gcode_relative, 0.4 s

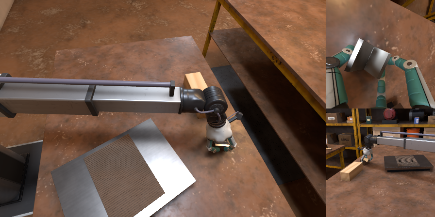R 988 -288 37, 29 -28 -91, -34 -92 18, 57, tips 0 -71 146, 15 12 144, -15 12 144. Camera 673 -483 677, 17 54 -82, 97 -25 4

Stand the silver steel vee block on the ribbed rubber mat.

G91 G1 X-0.1 Y-0.3 Z0.0 A0.0 B0.0 C0.0 S34.3
M100 (thumb) 0.0 18.3 -1.0
M100 (index) -17.0 -9.8 -11.3
M100 (middle) 17.0 -10.0 -10.5
